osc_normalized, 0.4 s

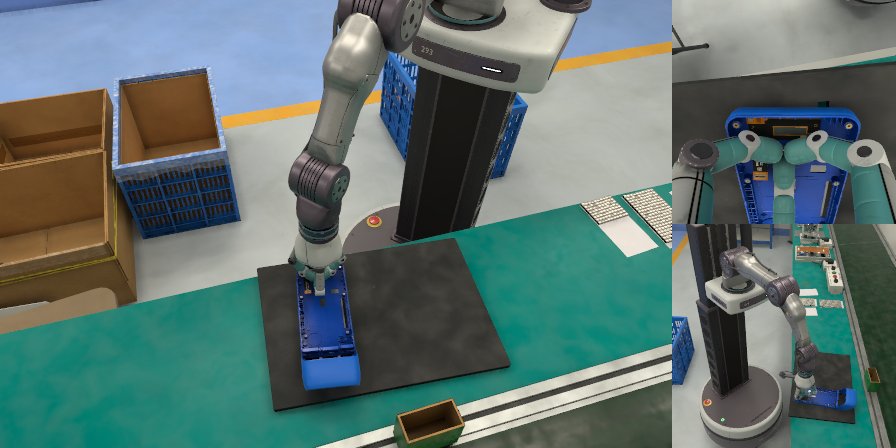R 509 -36 763, 6 -1 -100, -7 100 -1, 3, tips 0 -9 110, 7 4 110, -7 4 111. Camera 930 231 1486, -57 -32 -76, -49 87 0

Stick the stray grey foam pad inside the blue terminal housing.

[0.000, 0.000, 0.000, 0.000, 0.000, 0.000, 0.80, 0.000, -0.023, 0.007, 0.023, 0.011, 0.006, -0.019, 0.011, 0.000]
